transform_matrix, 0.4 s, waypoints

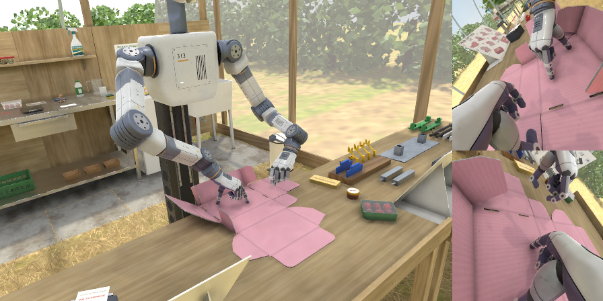R 349 -5 12, 1 1 -100, 63 78 1, 73, tips 15 -14 122, 15 104 124, 6 43 74, -10 40 66, -22 39 60. L 426 167 56, 5 -17 -98, -29 94 -18, 24, tips 17 -19 106, 17 -74 107, 6 -43 74, -10 -40 66, -22 -39 60. Base. Camera 1260 -652 669, -77 53 -36, 59 81 -7
right matrix: -0.776 0.631 0.011 0.349 0.631 0.776 0.008 -0.005 -0.003 0.013 -1.000 0.012; gripper: 0.073; thumb: 0.015 -0.014 0.122; index: 0.015 0.104 0.124; middle: 0.006 0.043 0.074; ring: -0.010 0.040 0.066; little: -0.022 0.039 0.060
left matrix: -0.956 -0.288 0.052 0.426 -0.292 0.941 -0.169 0.167 0.000 -0.177 -0.984 0.056; gripper: 0.024; thumb: 0.017 -0.019 0.106; index: 0.017 -0.074 0.107; middle: 0.006 -0.043 0.074; ring: -0.010 -0.040 0.066; little: -0.022 -0.039 0.060
base: 0.000 0.000 0.000

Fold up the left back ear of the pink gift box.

right matrix: -0.773 0.634 0.006 0.348 0.634 0.773 0.004 -0.007 -0.002 0.007 -1.000 0.002; gripper: 0.058; thumb: 0.021 0.006 0.127; index: 0.017 0.091 0.127; middle: 0.006 0.043 0.075; little: -0.021 0.039 0.060
left matrix: -0.963 -0.267 0.040 0.475 -0.270 0.951 -0.148 0.201 0.002 -0.154 -0.988 0.032; index: 0.016 -0.074 0.107; little: -0.021 -0.039 0.060
